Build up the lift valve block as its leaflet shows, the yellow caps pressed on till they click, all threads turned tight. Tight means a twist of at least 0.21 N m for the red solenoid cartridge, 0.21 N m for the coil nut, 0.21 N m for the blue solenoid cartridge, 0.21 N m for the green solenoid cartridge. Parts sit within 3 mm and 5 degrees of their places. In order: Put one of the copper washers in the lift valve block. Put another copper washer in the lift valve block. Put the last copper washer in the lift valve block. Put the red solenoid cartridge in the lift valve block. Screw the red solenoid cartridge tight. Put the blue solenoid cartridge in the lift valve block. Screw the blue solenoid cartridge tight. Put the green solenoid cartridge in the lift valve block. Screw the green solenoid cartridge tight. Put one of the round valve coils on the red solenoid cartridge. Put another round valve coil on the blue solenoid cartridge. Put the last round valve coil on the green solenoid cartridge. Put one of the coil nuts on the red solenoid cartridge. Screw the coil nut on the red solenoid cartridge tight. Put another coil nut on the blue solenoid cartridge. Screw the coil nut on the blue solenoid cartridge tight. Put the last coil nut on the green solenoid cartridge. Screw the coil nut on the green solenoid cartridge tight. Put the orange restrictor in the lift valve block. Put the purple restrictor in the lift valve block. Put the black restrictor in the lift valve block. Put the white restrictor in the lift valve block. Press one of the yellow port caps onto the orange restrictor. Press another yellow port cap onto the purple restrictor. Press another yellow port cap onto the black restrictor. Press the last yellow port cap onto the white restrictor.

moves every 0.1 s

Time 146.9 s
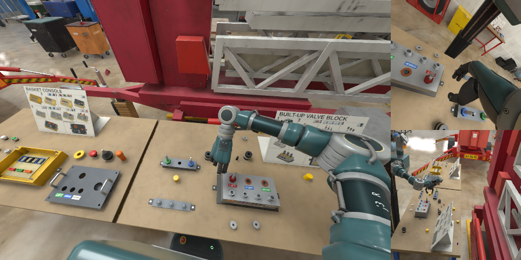C549 R528629314502600499469499405040t514519625i524573625m507574625r490541564l479539559e592567291

R446503525501517501500e466506521
R447506524502517501500r500499501e465508519
R449508523501516501500e464509517
R456511521501512501500
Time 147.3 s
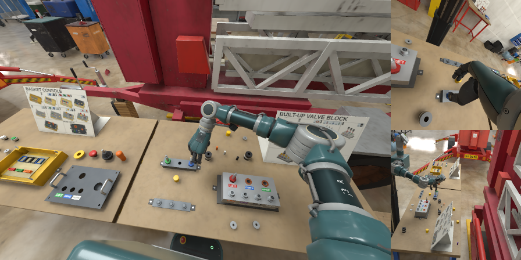C549 R506632325501600499447500415039t515520625i524573625m507574625r490540566l478539560e577570299

R465514517501509501500
R477517510
R490517503501502500500
R498512500
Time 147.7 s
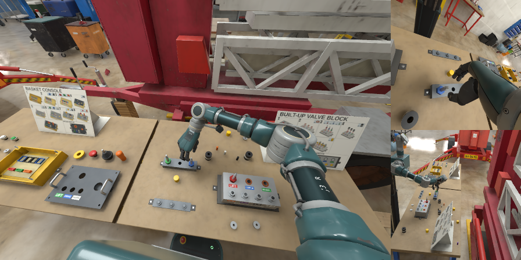C549 R496638330501600499440500420039t515520625i524573625m507574625r490540566l478539560e568574301

R500506499
hold
hold
R499500499
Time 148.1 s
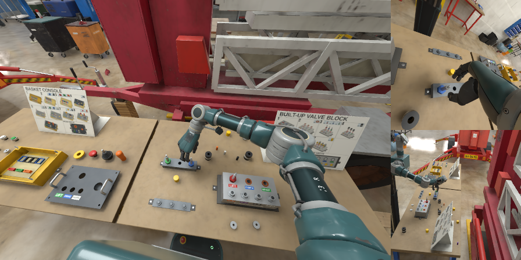C549 R496640330500600500440500420039t515520625i524573625m507574625r490540566l478539560e567575301

R499505498
R499513497501500501500
R499525497
R499533499e491514498
